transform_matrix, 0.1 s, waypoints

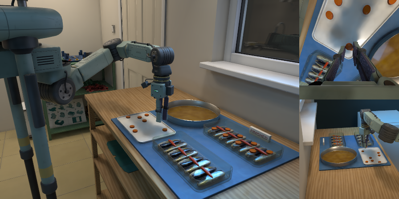R 525 -288 75, -2 -1 -100, 94 35 -2, 21. Base. Camera -75 -880 451, 63 70 -34, 74 -67 0
matrix: -0.353 0.935 -0.016 0.525 0.936 0.353 -0.009 -0.288 -0.003 -0.019 -1.000 0.075; gripper: 0.021
base: 0.000 0.000 0.000

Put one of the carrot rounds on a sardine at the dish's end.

matrix: -0.570 0.820 -0.046 0.506 0.821 0.569 -0.034 -0.363 -0.002 -0.057 -0.998 0.086; gripper: 0.018
